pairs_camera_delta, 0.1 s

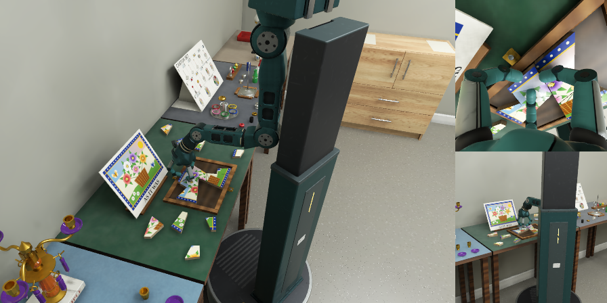R -181 106 1368, -1 78 63, 100 0 2, 31, tips 0 -24 136, 20 12 136, -21 12 136. Base. Camera 952, 2 -79 -62

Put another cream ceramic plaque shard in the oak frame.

position x=+0 y=+0 z=+0 grip=-4 thumb thumb_x=+0 thumb_y=+0 thumb_z=-1 index index_x=+0 index_y=+0 index_z=+0 middle middle_x=+0 middle_y=-1 middle_z=-1 | base forward=+0 left=+0 turn_left=+0.0
